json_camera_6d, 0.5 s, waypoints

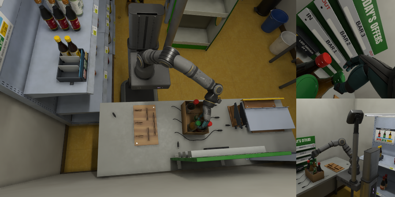R 302 144 931, -35 61 71, -7 73 -67, 47, tips 13 9 104, 18 69 105, 4 69 106. Base. Camera 1098, 9 -35 -93
{"arm": {"position": [0.302, 0.144, 0.931], "rotation": [0.933, 0.290, 0.213, -0.075, 0.735, -0.674], "gripper": 0.047, "thumb": [0.013, 0.009, 0.104], "index": [0.018, 0.069, 0.105], "middle": [0.004, 0.069, 0.106]}, "base": [0.000, 0.000, 0.000]}

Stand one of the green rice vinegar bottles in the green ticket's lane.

{"arm": {"position": [0.300, 0.151, 0.950], "rotation": [0.934, 0.289, 0.212, -0.074, 0.735, -0.674], "gripper": 0.047, "thumb": [0.013, 0.009, 0.104], "index": [0.018, 0.069, 0.105], "middle": [0.004, 0.069, 0.105]}, "base": [0.000, 0.000, 0.000]}
